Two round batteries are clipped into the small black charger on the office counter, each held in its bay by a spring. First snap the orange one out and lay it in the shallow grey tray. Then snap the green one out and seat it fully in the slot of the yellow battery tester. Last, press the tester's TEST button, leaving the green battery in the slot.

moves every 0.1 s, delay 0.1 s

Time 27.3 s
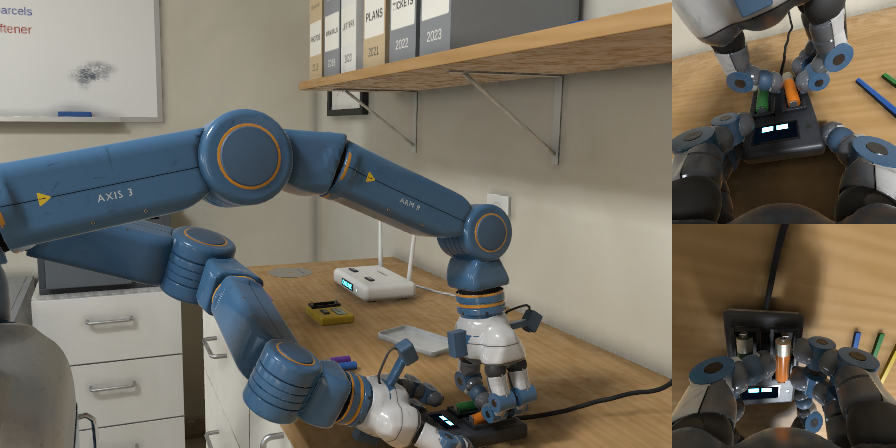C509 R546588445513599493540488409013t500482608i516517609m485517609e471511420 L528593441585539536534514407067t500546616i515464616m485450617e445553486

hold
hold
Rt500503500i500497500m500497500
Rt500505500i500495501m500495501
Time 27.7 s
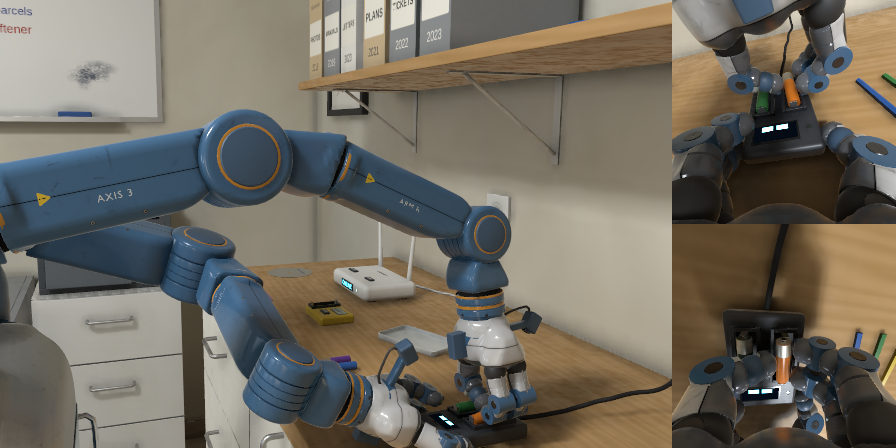C509 R546588445513599493540488409012t500482608i516517609m485517609e471511420 L528593441585539537534514407067t500546616i515464616m485450617e445553486

Ri500494501m500494501
Rt500505500i499493502m500493502
Rt500502499i499498498m500497498 Lm501516499
Rt500502497i500498496m500498496
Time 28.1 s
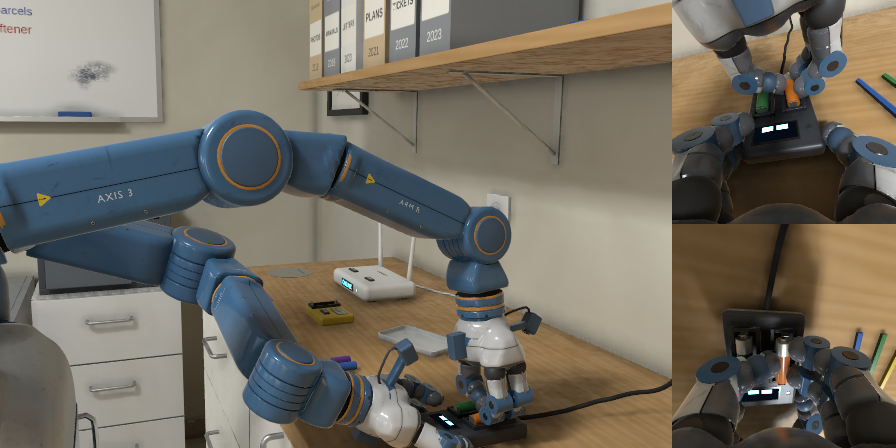C509 R546588445513599493540488409003t500487608i515512612m485512612e471511420 L528593441585539537534514407067t500546616i515464616m485450617e445553486

Rt500503498i500496498m500496498
R500500500t500504498
R500500500
Rt500505497m500495498
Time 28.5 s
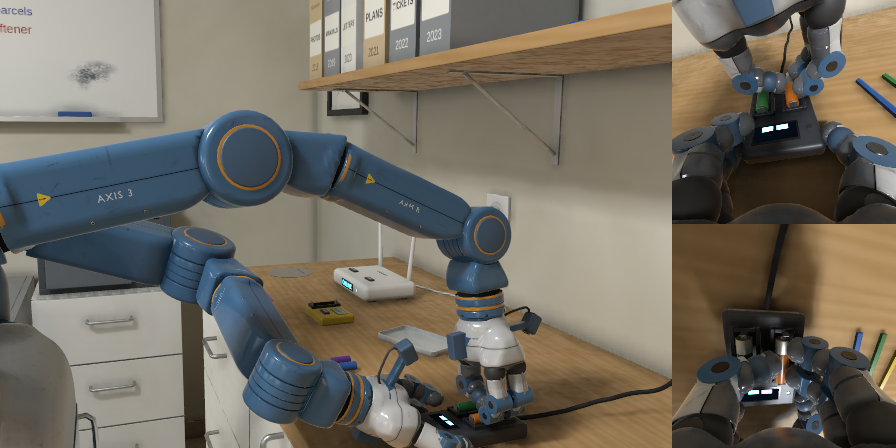C509 R546588445513599493540488409003t500487608i515511611m485512612e471511420 L528593441585539537534514407067t500546616i515464616m485450617e445553486

R500502500i500495497m500495497
hold
Rt500506496m500494497
hold
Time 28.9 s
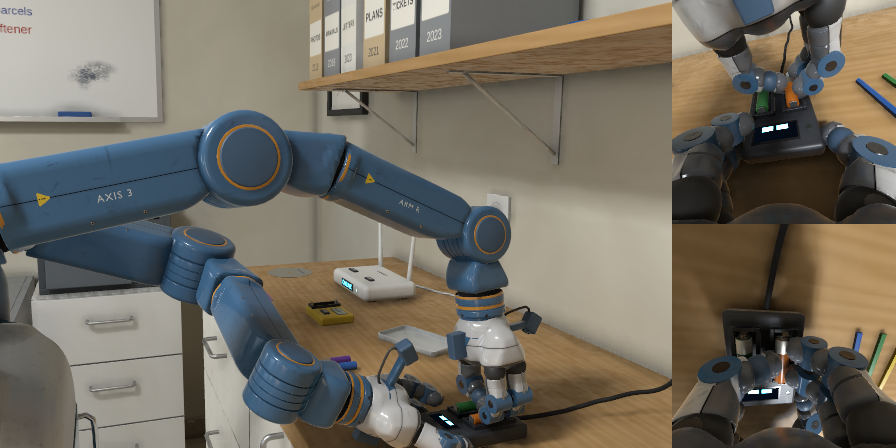C509 R546588445513599493540488409002t500487608i515511612m485512612e471511420 L528593441585539537534514407067t500546616i515464616m485450617e445553486

Rt500507495i500494496m500493496
Rt500505496i500495497m500495497
R500501500t500502499i500498499m500498499
R500500500t500499500i500501499m500501499
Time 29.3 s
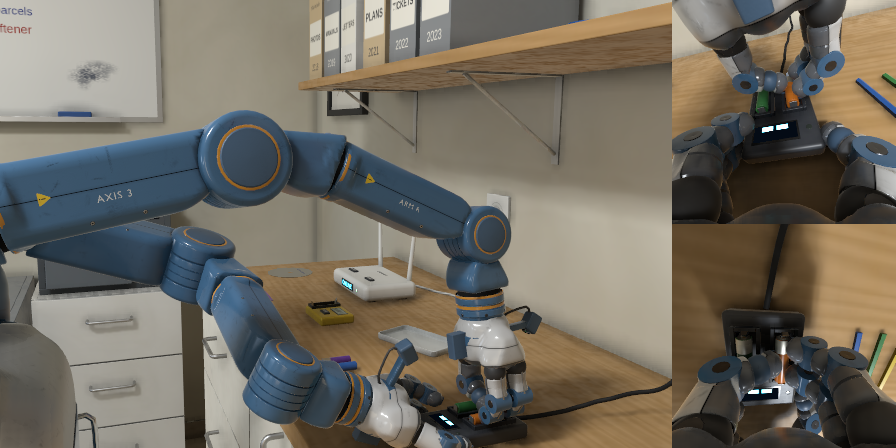C509 R546588445513599493540488409002t500487608i515511612m485511612e471511420 L528593441585539537534514407067t500546616i515464616m485450617e445553486

R500499500499501502500t500498500i500503499m500502498
R499499499498502504500t500497500i500503498m500504498
R499499498498502504500t500497500i500504499m500504499
R499500499499502504500m500503499
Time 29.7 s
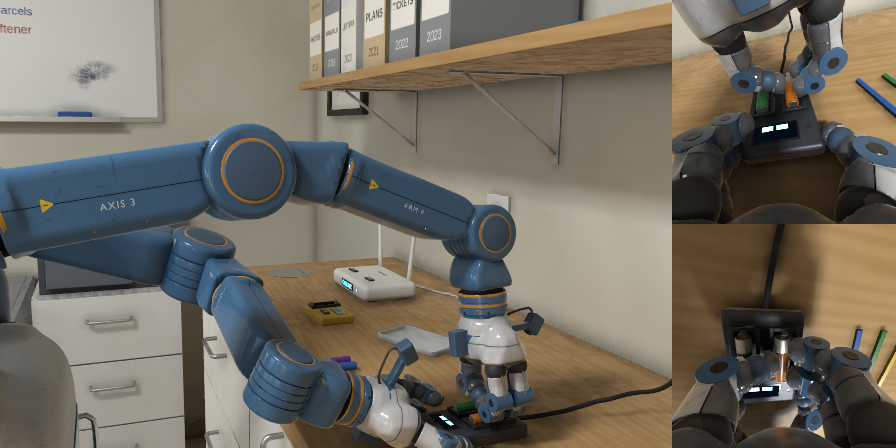C509 R545588444508599490538488408007t500484608i515513610m485514610e472516420 L528593441585539536534514407067t500546616i515464616m485450617e445553486

R498501500499501503500
R499503499
R499503500
R500503500
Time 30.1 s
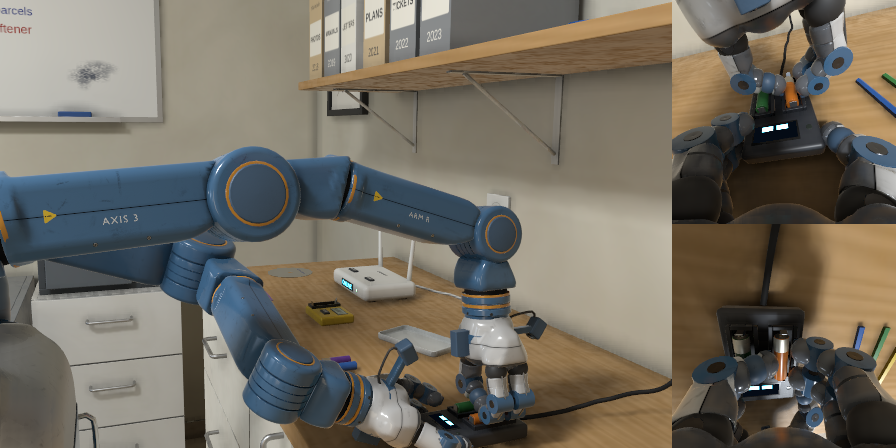C509 R545589444505599489538488408009t500484608i515515610m485515609e473520419 L528593441585539537534514407067t500546616i515464616m485450617e445553486

hold
hold
Ri500496500m500497500
Ri500493502m500494503
R499503500
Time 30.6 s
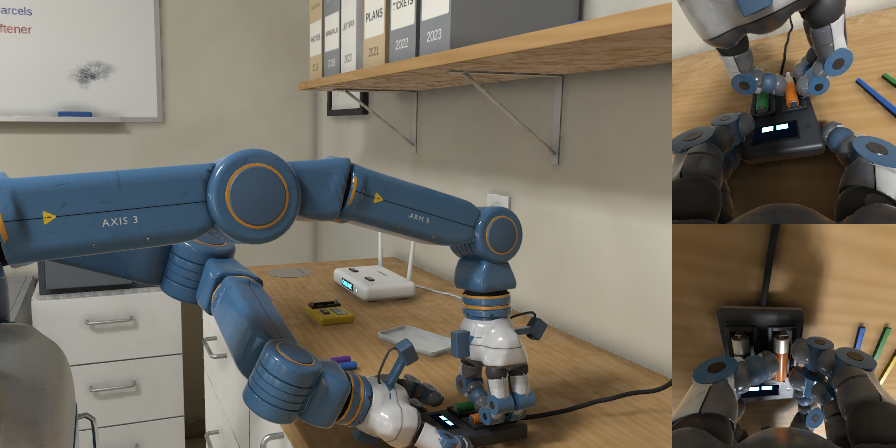C509 R545589444505599489538488408008t500484607i515514610m485515610e473521419 L528593441585539537534514407067t500546616i515464616m485450617e445553486

Ri500493500m500493500
Ri500498499m500497499
Rt500502499i500498498m500498497
hold
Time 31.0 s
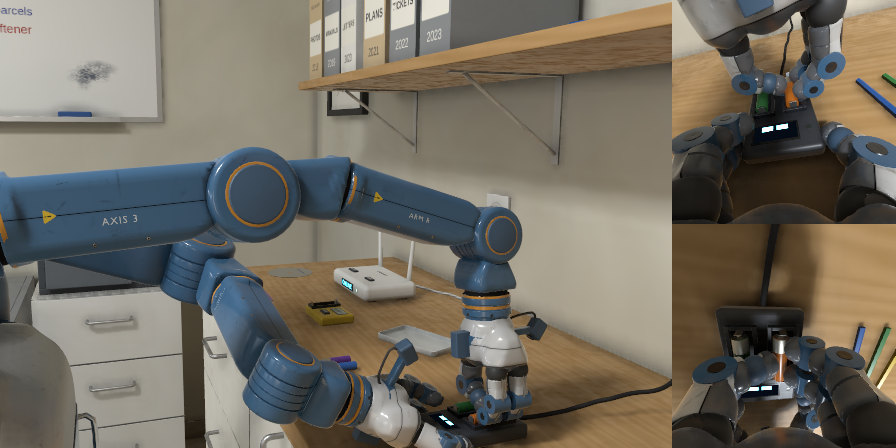C509 R545589444505599489538488408004t500484607i515510612m485510612e473520419 L528593441585539537534514407067t500546616i515464616m485450617e445553486

Rm500498498
Rt500502499
R499504500
hold
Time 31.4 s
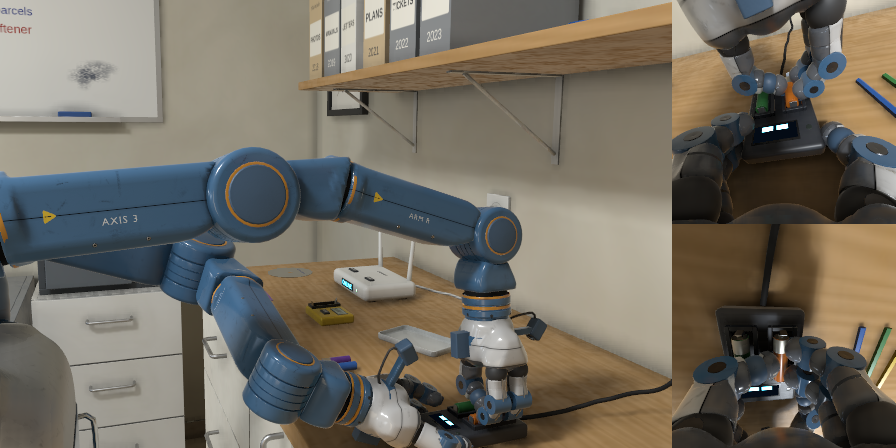C509 R545589444505599489538488408003t500485607i515510612m485511611e473520419 L528593441585539537534514407067t500546616i515464616m485450617e445553486

hold
R500503500
R499502500
R499501500
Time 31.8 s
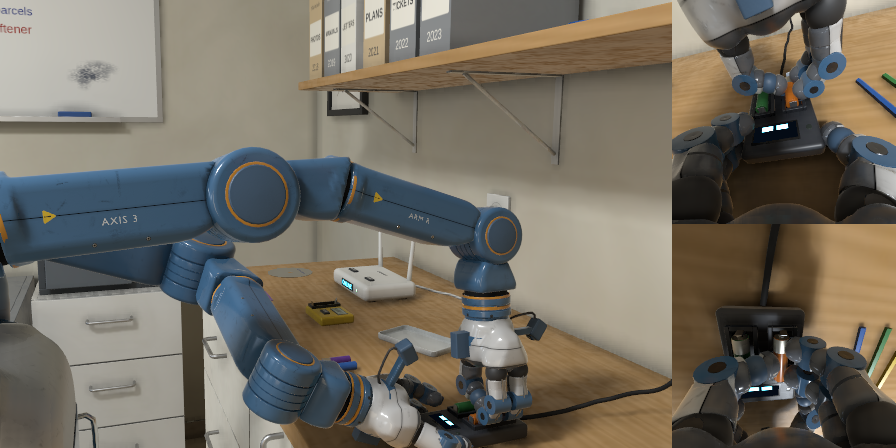C509 R545589444505599490538488408003t500485607i515510612m485511611e473520419 L528593441585539537534514407067t500546616i515464616m485450617e445553486

hold
hold
R500500500
R500499501
R500498501500500499500
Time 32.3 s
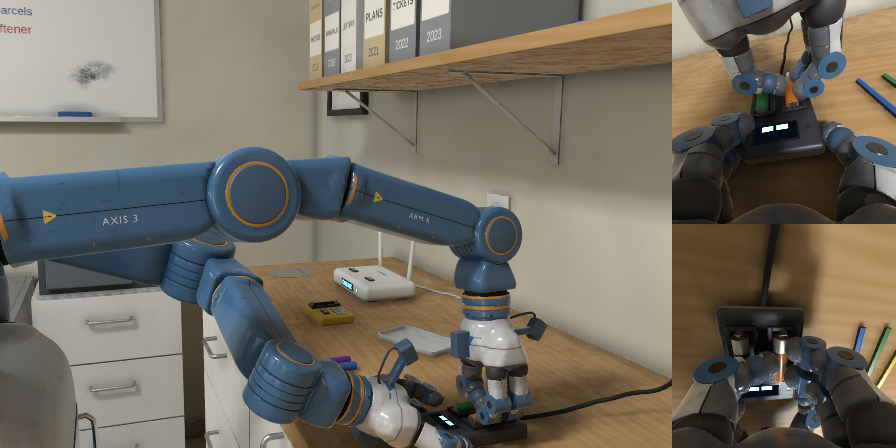C509 R545589444505599489538488408003t500485607i515510612m485511611e473521419 L528593441585539537534514407067t500546616i515464616m485450617e445553486

R500498500501500498500
R500497500501500497500
R500497500501500496500t500503498i500497498m500498499
R500497500502500495500
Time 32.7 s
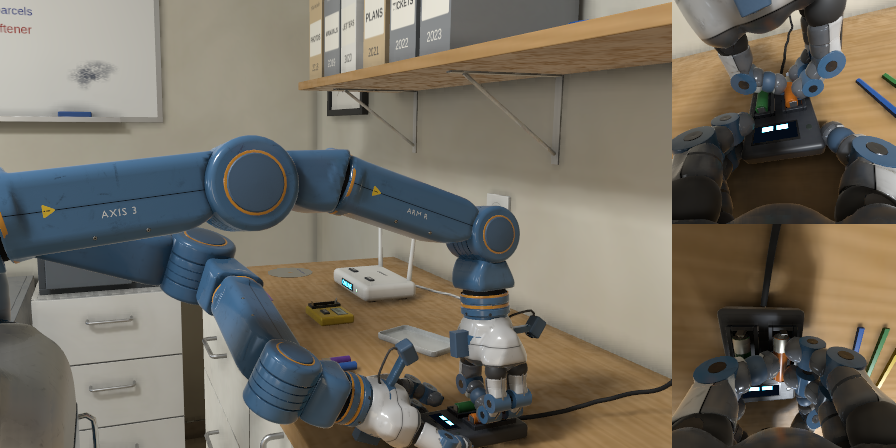C509 R545588444508599490537488408003t500485607i515510611m484510611e472514420 L528593441585539537534514407067t500546616i515464616m485450617e445553486

R499497500502500495500i500497498m500496498
R499497499502500495500
R499496500502500496500t500502499i500498499
R499494500t500500501i500500501m500499500
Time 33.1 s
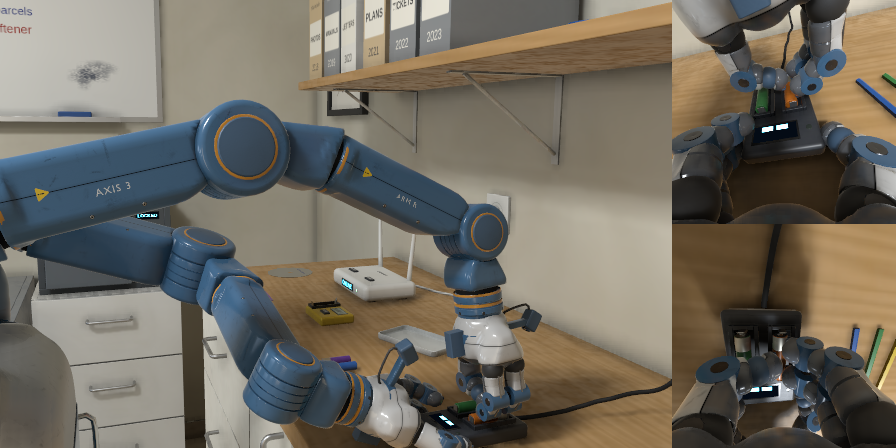C509 R545587444516599493536488408000t500487606i515507610m484508610e469506420 L528593441585539537534514407067t500546616i515464616m485450617e445553486

R500494500
R500496500t500500501i500499500m500499500
Rt500502502i500499501m500499501
Rt500503502
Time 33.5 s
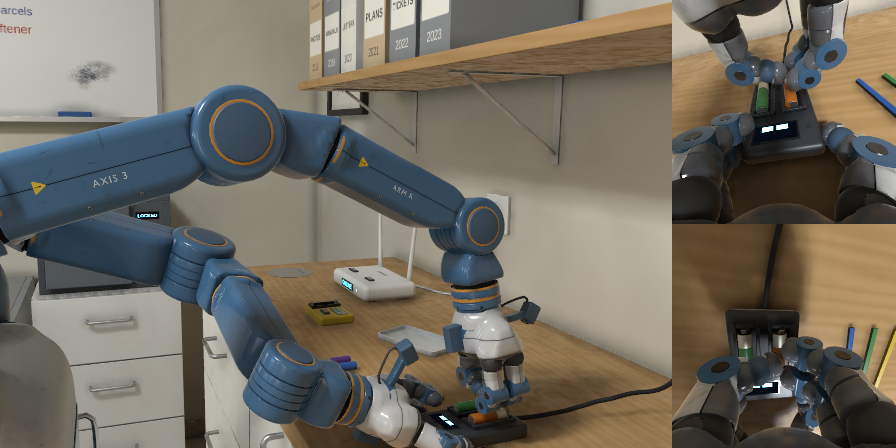C509 R545585444517598494536488408000t500488606i515507610m484507610e469505420 L528593441585539537534514407067t500546616i515464616m485450617e445553486

Rt500503501
Rm500501501
R499500500500500503500t500499500i500502500m500503500
R499500500501500506500t500496500i500507499m500506499
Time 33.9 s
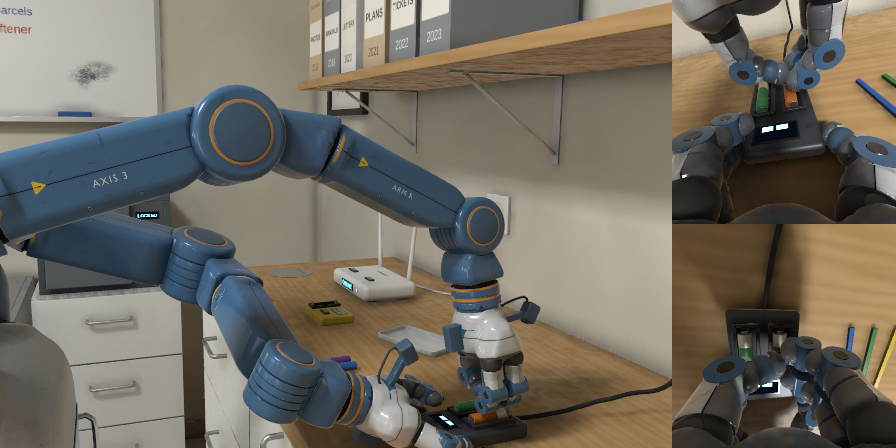C509 R545585444516599494536488408000t500490608i515506611m484507611e469506420 L528593441585539537534514407067t500546616i515464616m485450617e445553486

R500500500502500507500t500493500i500509498m500509500
R500500500502500507500m500508500
R500500500502499507500m500505499
R500500500502499506500
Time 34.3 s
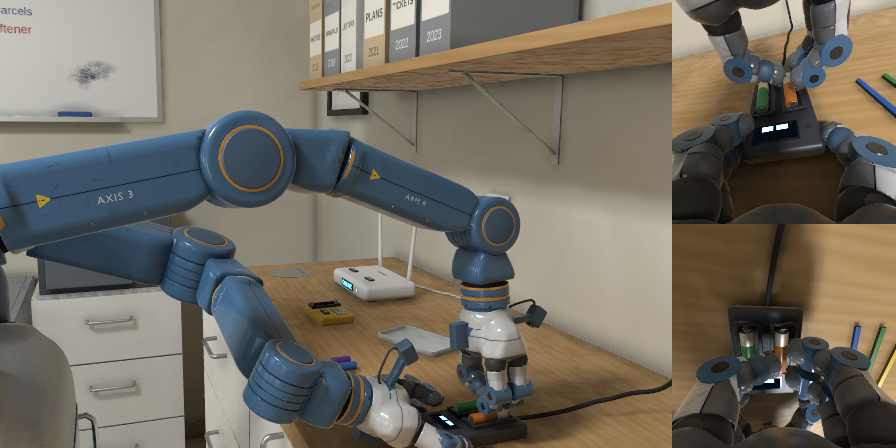C509 R545585444505600496538494407007t500485608i515513609m484514610e473515417 L528593441585539537534514407067t500546616i515464616m485450617e445553486

R499502500501500504500
R499504500
R500505500
R500506500
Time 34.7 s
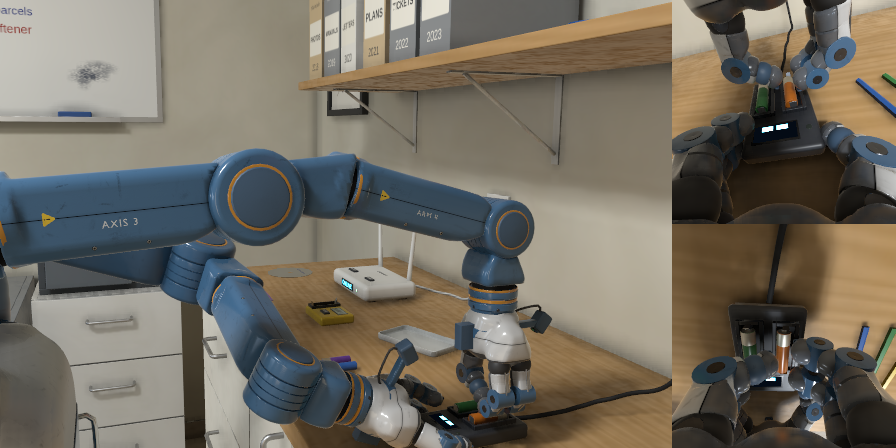C509 R545586445501600497538497408010t500483608i515515609m484515609e474521416 L528593441585539536534514407067t500546616i515464616m485450617e445553486

R499506500
R500504500
hold
R500500499
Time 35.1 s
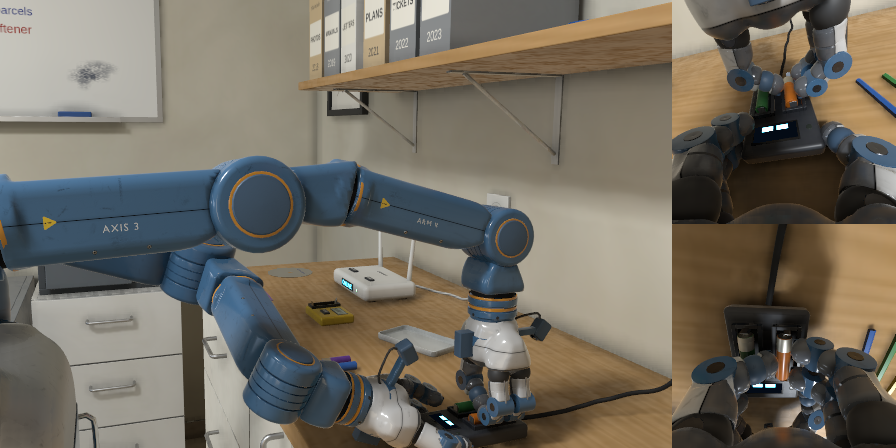C509 R545589445501600497538497408010t500483608i515515609m484515609e474522416 L528593441585539536534514407067t500546616i515464616m485450617e445553486

hold
hold
Rt500503500i500497500m500498500
Rt500505500i500494503m500494503
hold
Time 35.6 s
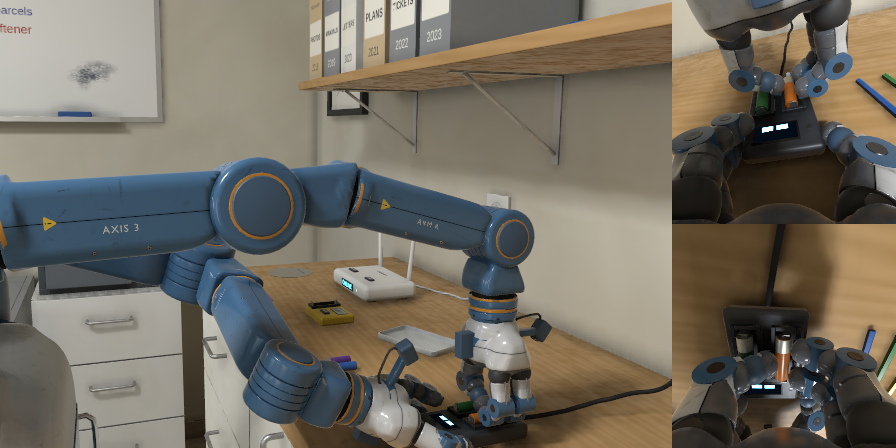C509 R545589444501600497538497408008t500484608i515515609m484515609e474522416 L528593441585539537534514407067t500546616i515464616m485450617e445553486

Rt500505500i500493501m500493501
Rt500502499i500497498m500497498
Rt500502497i500497496m500497496
hold
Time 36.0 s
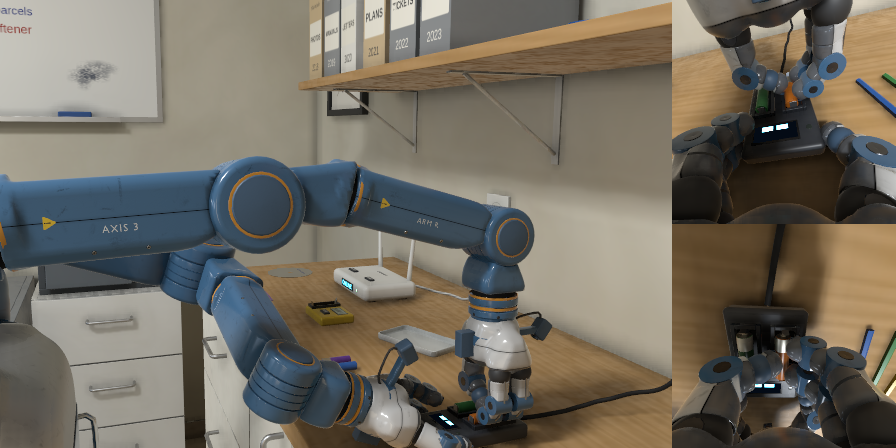C509 R545588444501600497538497408002t500487609i515511613m484511612e474522416 L528593441585539537534514407067t500546616i515464616m485450617e445553486

R499501500
R499501500t500503498
hold
R499502500
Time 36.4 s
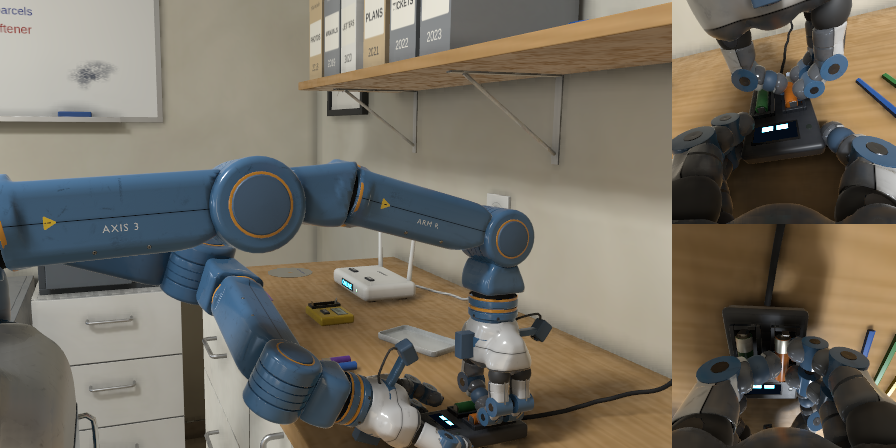C509 R545589444501600497538497408003t500486607i515512611m484512611e474522416 L528593441585539537534514407067t500546616i515464616m485450617e445553486

Rt500504498i500495497m500495497
R499503500
Rt500505497i500494496m500494496
hold
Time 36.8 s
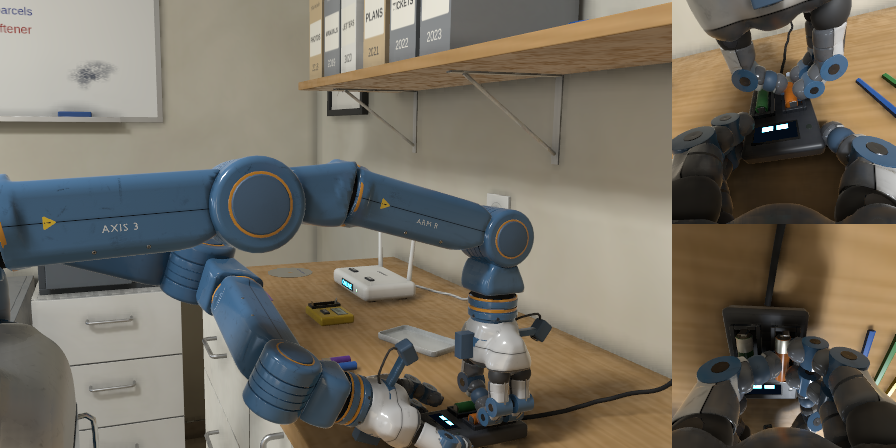C509 R545589444501600497538497408003t500487608i515512611m484512611e474522416 L528593441585539537534514407067t500546616i515464616m485450617e445553486

hold
R500503500503500501500t500506496i500493495m500493495
R500502499506500502500
R500502499506500503500
R500502500506500503500t500507495i500492494m501492494
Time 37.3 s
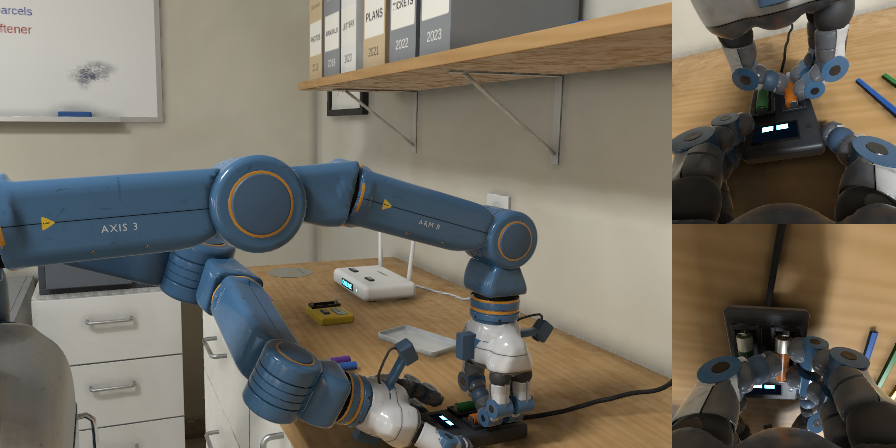C509 R545589444499600503538503408003t500487608i515512611m484512611e475522414 L528593441585539537534514407067t500546616i515464616m485450617e445553486

hold
R499502500
Rt500508494i500491494m501491494 Lm500516499
hold
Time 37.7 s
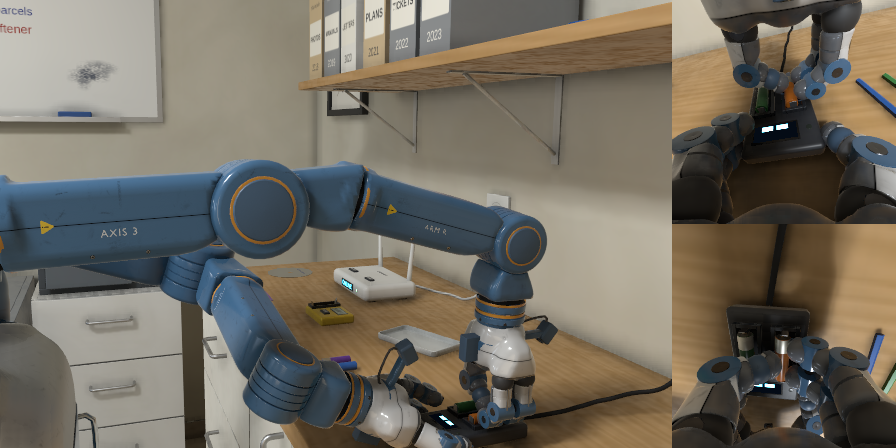C509 R545589444497600507538507408003t500487608i515512611m484512611e476522413 L528593441585539537534514407067t500546616i515464616m485450617e445553486

Rt500509493i500491493m500491493
hold
R499502500500500500500t500510492i500490492m500490492
R499501501496500498500
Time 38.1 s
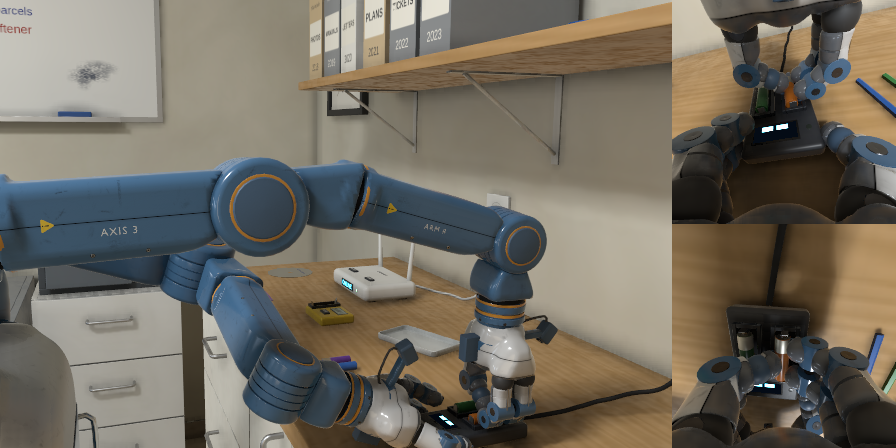C509 R545589444497600507538507408003t500486608i515512611m484512611e476521413 L528593441585539537534514407067t500546616i515464616m485450617e445553486

R499499501491500497500
R500497499490500496500t500511491i500489491m501489491
R501495497491500496500
R501493497493500497500
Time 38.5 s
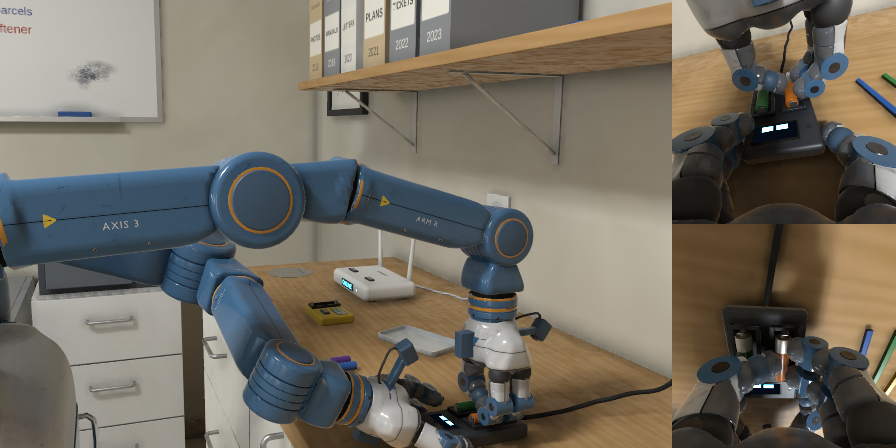C509 R546588444503600493538493408003t500487608i515512611m484512611e474520417 L528593441585539536534514407067t500546616i515464616m485450617e445553486

R499493500495500498500
R499495502
R499497502499500500500
hold
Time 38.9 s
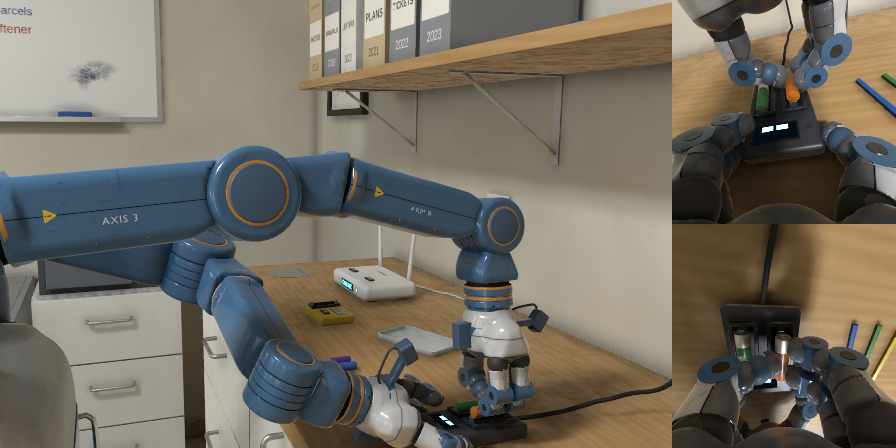C509 R545586444505599489538488408003t500487608i515512611m484512611e473521419 L528593441585539536534514407067t500546616i515464616m485450617e445553486

hold
R499493502
R497488506501500499500
R494485515502499498500
